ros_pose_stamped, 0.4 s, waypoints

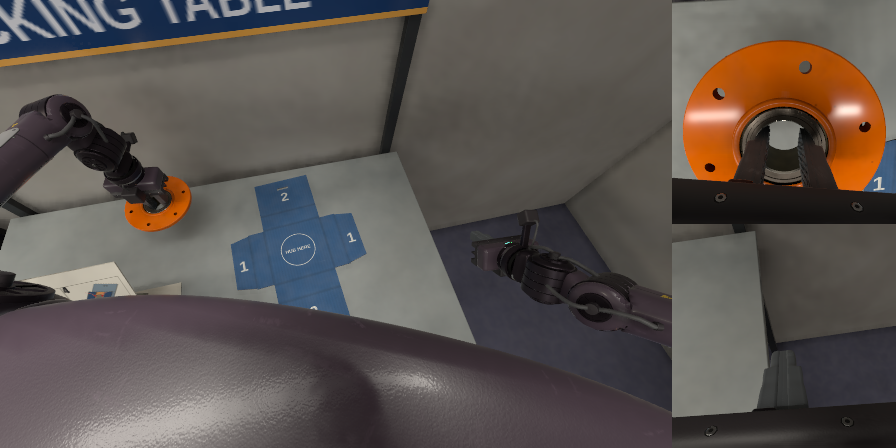R 471 -244 153, 66 24 -71, 35 -94 0, 0. L 417 531 131, 3 1 -100, 28 -96 0, 25. Base. Head 12 62. Camera 118 17 772, 46 9 -88, 20 -98 0
right_pose: {position: {x: 0.4711, y: -0.2444, z: 0.1530}, orientation: {x: -0.909, y: -0.163, z: -0.378, w: 0.067}}
right_gripper: {position: 0.0000}
left_pose: {position: {x: 0.4167, y: 0.5314, z: 0.1309}, orientation: {x: -0.990, y: -0.141, z: -0.015, w: 0.001}}
left_gripper: {position: 0.0253}
base: {forward: 0.0000, left: 0.0000, turn_left: 0.000}
head: {pan: 0.201, tilt: 1.082}

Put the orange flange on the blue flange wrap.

right_pose: {position: {x: 0.4700, y: -0.2452, z: 0.1535}, orientation: {x: -0.909, y: -0.163, z: -0.378, w: 0.067}}
left_pose: {position: {x: 0.4160, y: 0.5307, z: 0.1320}, orientation: {x: -0.990, y: -0.141, z: -0.016, w: 0.002}}
left_gripper: {position: 0.0602}
